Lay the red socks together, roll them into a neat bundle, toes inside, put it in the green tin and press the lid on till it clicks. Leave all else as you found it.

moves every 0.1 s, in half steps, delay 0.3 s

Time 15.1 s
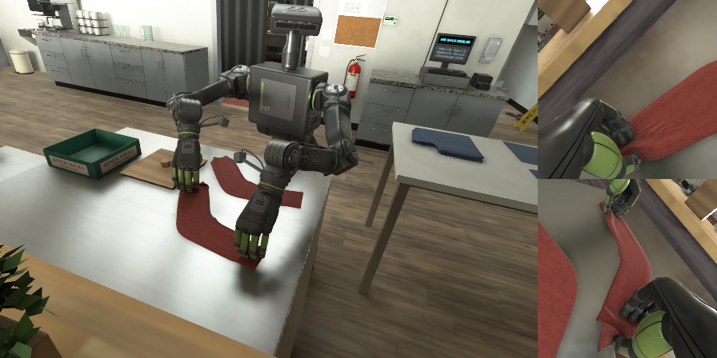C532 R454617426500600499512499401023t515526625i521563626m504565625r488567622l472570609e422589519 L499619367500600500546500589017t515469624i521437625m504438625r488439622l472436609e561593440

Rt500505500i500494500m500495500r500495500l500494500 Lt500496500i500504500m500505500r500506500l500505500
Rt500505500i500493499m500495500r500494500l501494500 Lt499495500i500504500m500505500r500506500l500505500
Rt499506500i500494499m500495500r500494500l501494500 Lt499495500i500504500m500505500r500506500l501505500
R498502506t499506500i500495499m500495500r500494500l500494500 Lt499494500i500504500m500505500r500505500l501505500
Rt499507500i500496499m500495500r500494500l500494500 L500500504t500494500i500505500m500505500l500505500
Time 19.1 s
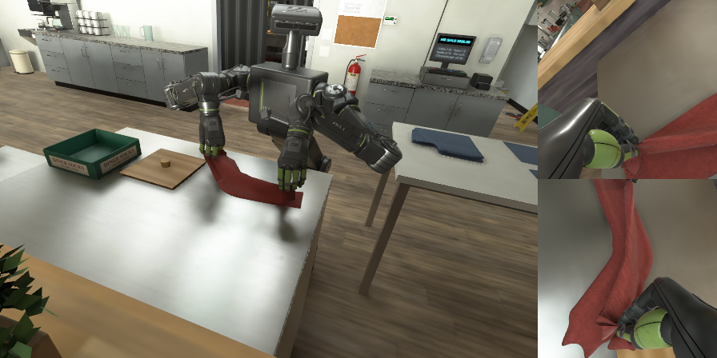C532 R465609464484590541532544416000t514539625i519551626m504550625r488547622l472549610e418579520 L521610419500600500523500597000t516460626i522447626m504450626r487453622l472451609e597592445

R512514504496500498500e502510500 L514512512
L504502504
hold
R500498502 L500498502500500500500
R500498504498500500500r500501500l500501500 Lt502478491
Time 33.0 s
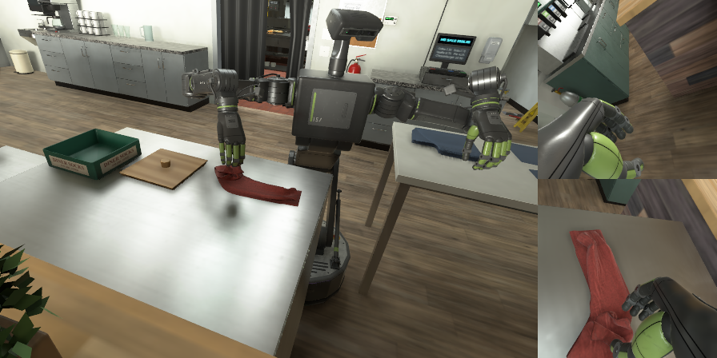C532 R482600444492598519534521408042t515518624i521575625m504576625r487575621l473578609e436568518 L649582424500600500496500600036t515479625i521427625m504428625r488427621l472425609e696574491

E376520
E399516
E434511
hold
hold
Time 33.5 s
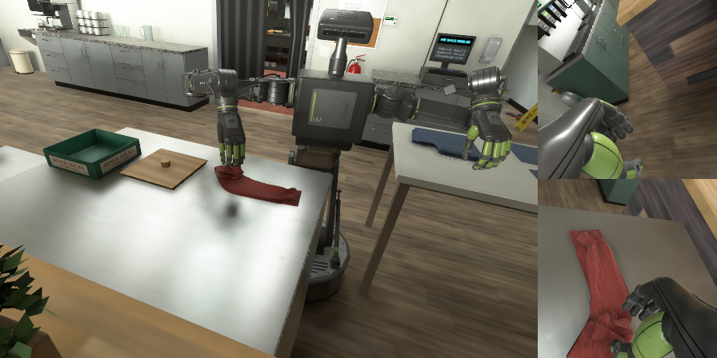C532 R482600443492598519534521408042t515518624i521575625m504576625r487575621l473578609e436568518 L649582424500600500496500600036t515479625i521427625m504428625r488427621l472425609e696574491

hold
hold
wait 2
R491502527486486493500
R483506552473472484500
R477506564469466481500
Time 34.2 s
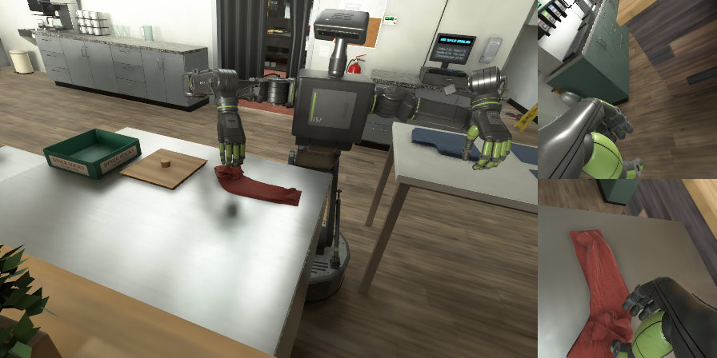C532 R482600443492598519534521408042t515518624i521575625m504576625r487575621l473578609e436568518 L649582424500600500496500600036t515479625i521427625m504428625r488427621l472425609e696574491

R476508562468468480500
R479514550465480477500
R479522539463490473500
R480528532464496475500
R483530524469500477500
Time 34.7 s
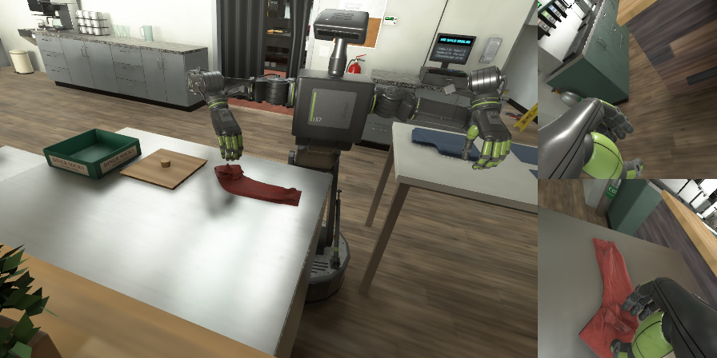C532 R477602456505600493557491418042t515518624i521575625m504576625r487576621l473578609e436570551 L649582424500600500496500600036t515479625i521427625m504428625r488427621l472425609e696574491

R489534514477502484500
R494534505488502493500
R498520501496500497500
R500506500
hold
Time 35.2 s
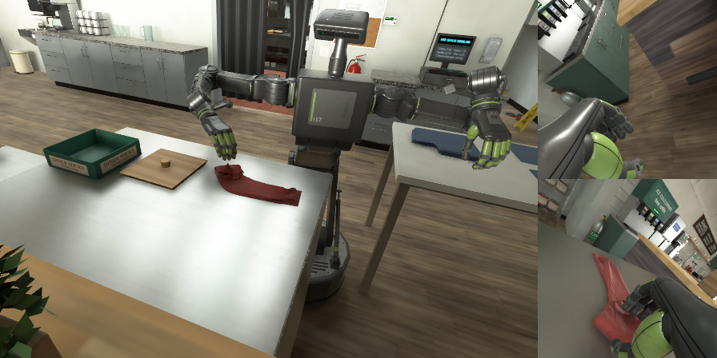C532 R473611462524591467553459426042t516518624i521575625m504576625r487576621l473578609e442572569 L649582424500600500496500600036t515479625i521427625m504428625r488427621l472425609e696574491

hold
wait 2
R501498497
R502500495
hold
hold
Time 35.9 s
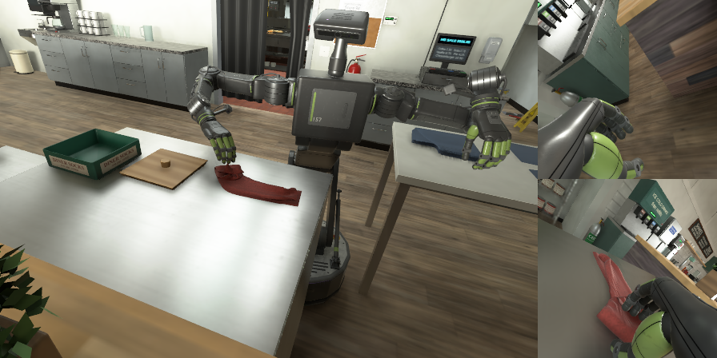C532 R473613462524591466553458426042t516518624i521575625m504576625r487576621l473578609e442572569 L649582424500600500496500600036t515479625i521427625m504428625r488427621l472425609e696574491

R500498500
hold
R502502495500496500500t499511500i500489500m500489500r500489500l500488500
R503512488499490498500
R504516485500490500500t500511500i500488500m500488500r500488500l500489500
R505512487500494500500t500510500i500489500m500489500r500490500l500495500
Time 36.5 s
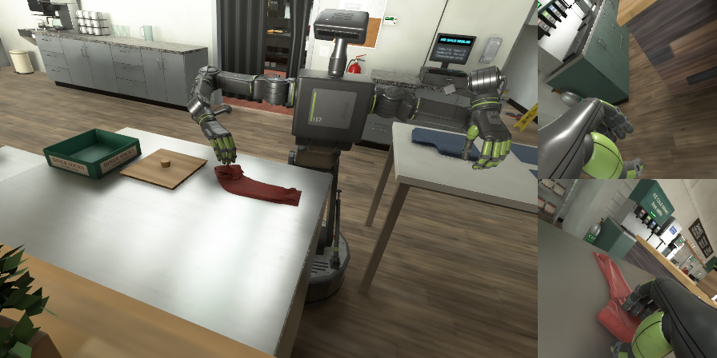C532 R473613461524591466553458426042t515518624i521575625m504576625r487576621l473578609e442572568 L649582424500600500496500600036t515479625i521427625m504428625r488427621l472425609e696574491

R506506488500496500500t500508500i500495500m500495500r500495500l500495500
R506502493t500502500i500495500m500495500r500495500l500494500
R506502495t500501500i500499500m500499500r500497500l500494500
R506504493t502513495i499491497m500495498r500494500l500493500
R506504493t503528488i499484494m500492497r500495500
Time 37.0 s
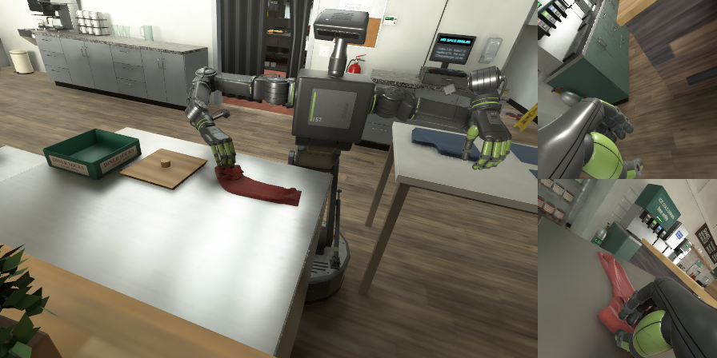C532 R474616458527591468558458430010t515534624i521559625m504559625r487559622l472564609e440572563 L649582424500600500496500600036t515479625i521427625m504428625r488427621l472425609e696574491

R506504493t504530486i499483493m501491496r500496500l501496500
R506498493504500505500t503521490i499487495m501495498
R507490492511500510500t502517492i499488495r500498500l500498500
R511478490525500519500t501512495i499490496m500497499r500498500l500498500
R512466488536500529500t501508498i499492498m499498500r500498500
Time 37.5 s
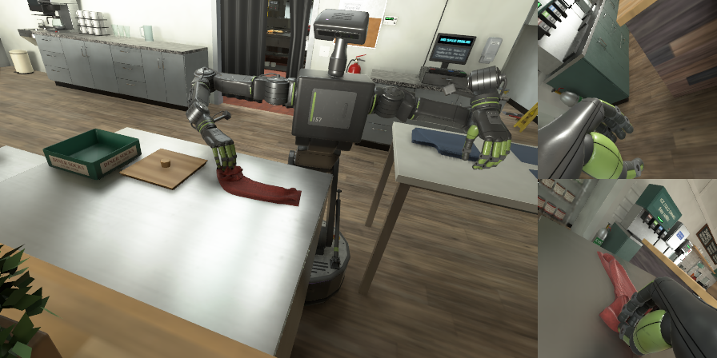C532 R476617456527591468558458430000t516543622i522554625m504553624r487553622l472554609e439572560 L649582424500600500496500600036t515479625i521427625m504428625r488427621l472425609e696574491

R511462481541500536500t500504499i499494498m499499500
R513466476544500537500t500502500i499495499m500499500r500498500l500499500
R515472475544502537500t500501500i500496499m500499500l500498500
R517476476542502538500t500499500e507484366 Le502500499
R525482468542500538500t500499500i500497499e522472359
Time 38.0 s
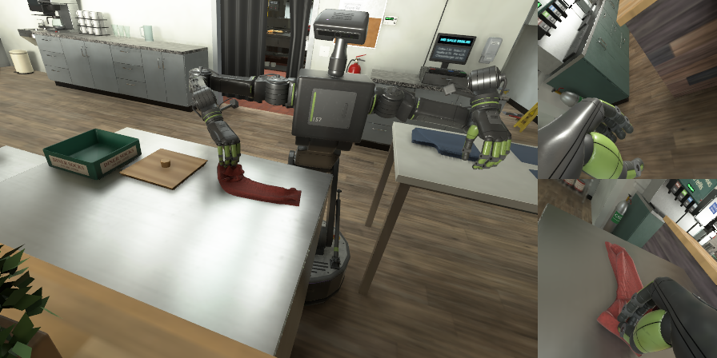C532 R478611454507599492564489424000t515543622i521555625m504553624r487550622l472552609e435570547 L649582424500600500496500600036t515479625i521427625m504428625r488427621l472425609e696574491

R535486457544500537500t500499500r500499500
R542496449544500537500t501499501i500499500m500501501
R546506447543498535500
R543516451540498532500
R539526457533498528500e584482398
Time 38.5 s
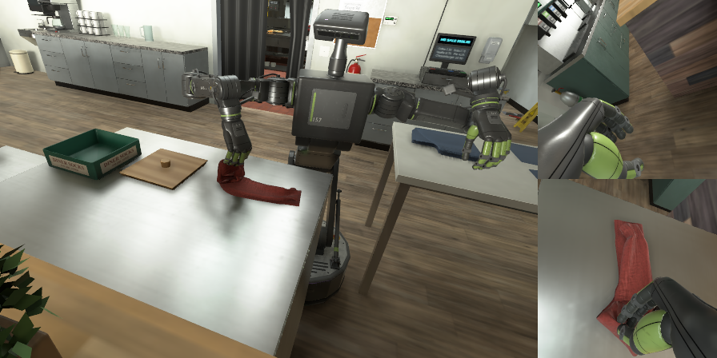C532 R483605447473591532558542430000t515540623i521553625m504553624r487549622l472550609e439566508 L649582424500600500496500600036t515479625i521427625m504428625r488427621l472425609e696574491

R534530464526498523500i500499500m500499500r500499500l500499500e577478424
R527530469519500517500e569482441
R519524480511500510500e548492462
R507510492e521496483
hold
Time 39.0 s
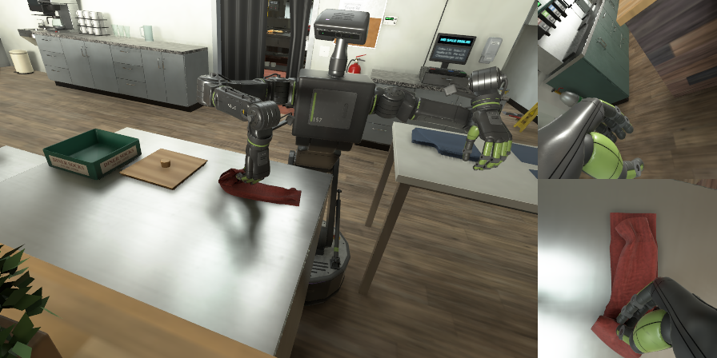C532 R494609435451563560541578452000t515539624i521553626m504554625r487548622l472550610e461560477 L649582424500600500496500600036t515479625i521427625m504428625r488427621l472425609e696574491

hold
R499498503500500500500
hold
hold
hold
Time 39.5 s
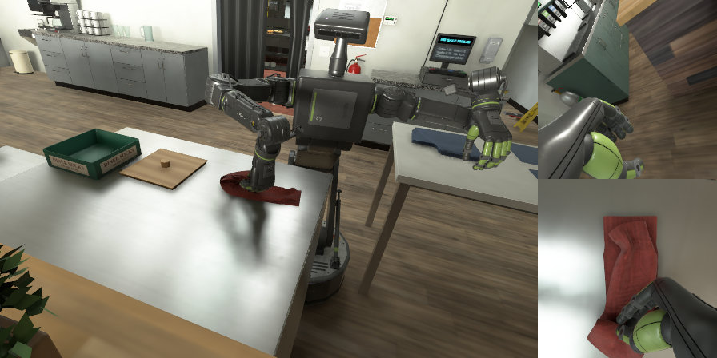C532 R496612432448558563537582456000t515539624i521553626m504553625r487547622l472549609e467559472 L649582424500600500496500600036t515479625i521427625m504428625r488427621l472425609e696574491

hold
R495500504
hold
R496498502
hold
hold
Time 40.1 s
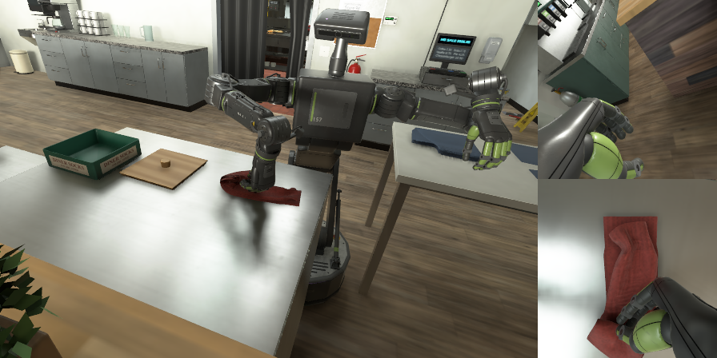C532 R496612432448557563537582456000t515539624i521553626m504553625r487547622l472549609e467559472 L649582424500600500496500600036t515479625i521427625m504428625r488427621l472425609e696574491

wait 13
R500492500t500498500i500502500m500502500r500503500l499502500
R501486497t500489501i500512501m500513501r499512501l497512502
R506480493495500498500t500478501i500524501m500523501r498531502l498525501
R509476491490500494500t500477500i500525500m500518500r499528500l500527500
R512470488484500485500m500515499r501519499
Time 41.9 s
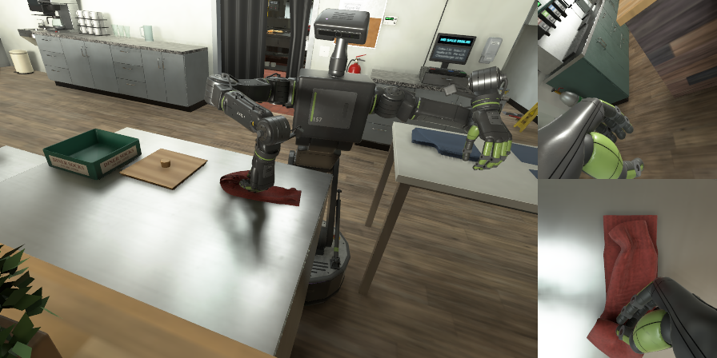C532 R496612432448557563537582456000t515539624i521553626m504553625r487548622l472550609e467559472 L649582424500600500496500600036t515479625i521427625m504428625r488427621l472425609e696574491

R511464486477500480500i500507499m500508499r502508498l501510499
R501458497467500473500l502506499
R491454513460500468500
R480456523459496464500
R475466527462490463500
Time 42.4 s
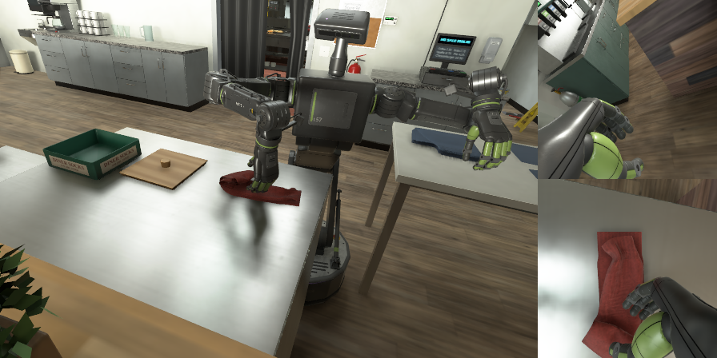C532 R499605428454569556544572447050t515514624i521580626m504578625r487579622l471579610e465556474 L649582424500600500496500600036t515479625i521427625m504428625r488427621l472425609e696574491

R468484531467482463500
R461498534469474464500
R458504538472470465500
R458506538472470465500
R457512536473474462500
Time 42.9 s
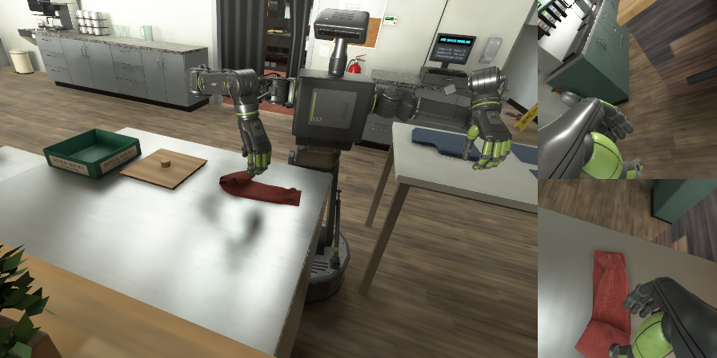C532 R494597433481596520570527434052t515513624i521580626m504580625r487581622l473583609e442562502 L649582424500600500496500600036t515479625i521427625m504428625r488427621l472425609e696574491

R458520533471480458500
R460532528470488456500
R463542524472496456500
R472546516482500467500
R486540507489500481500
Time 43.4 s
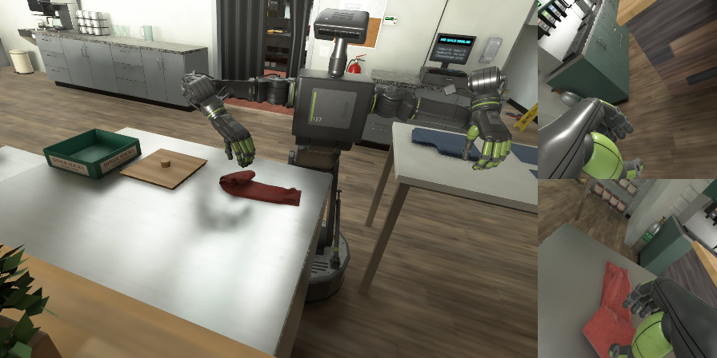C532 R485600440512599494585487450052t515513624i521580626m504580625r488581622l473583609e435570523 L649582424500600500496500600036t515479625i521427625m504428625r488427621l472425609e696574491

R496524502494500492500
hold
hold
hold
hold
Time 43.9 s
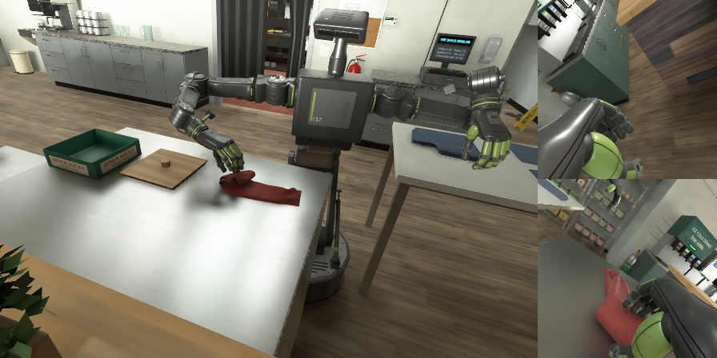C532 R479611443537590479579457455052t515513624i521580626m504580625r488581622l473583609e435572536 L649582424500600500496500600036t515479625i521427625m504428625r488427621l472425609e696574491

hold
R504498500
hold
R504498500
hold
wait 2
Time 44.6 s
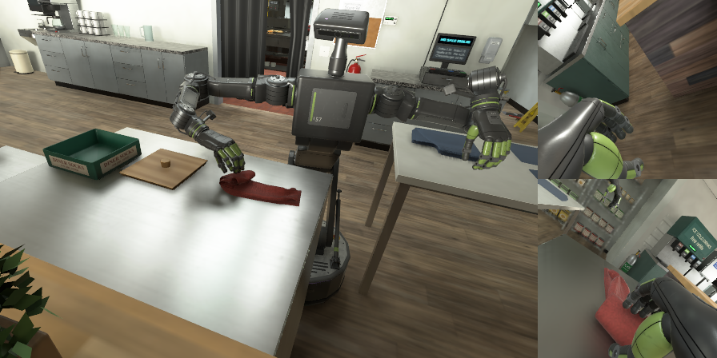C532 R480610443537591479579458456052t515513624i521580626m504580625r488581622l473583609e435572536 L649582424500600500496500600036t515479625i521427625m504428625r488427621l472425609e696574491

R504508498499496498500t500513500i500488500m500488500r500488500l500489500
R509520496499494498500
R511522495499496498500t500513500i500487500m500488500r500488500l500490500
R511516495499496498500t500511500i500486500m500488500r500488500l500489500
R510510498t500510500i500488500m500488500r500488500l500488500
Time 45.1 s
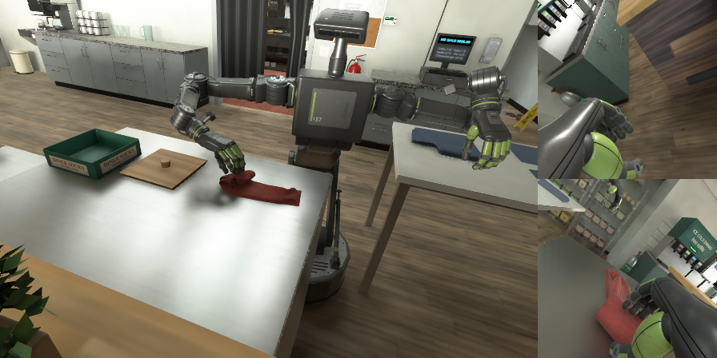C532 R481613443538590479580457458034t515522625i521571626m504571625r487572622l473575610e435573534 L649582424500600500496500600036t515479625i521427625m504428625r488427621l472425609e696574491

R506506499t500509500i500492499m500495500r500495500l500489500
R506504499501500502500t500505500m500495500r500496500
R505504497t501507498i499494498m501496499r500493500l500493500
R505504497t502521492i499486496m501491497r500491500l500493500
R505504497t504530486i499481493m501489495
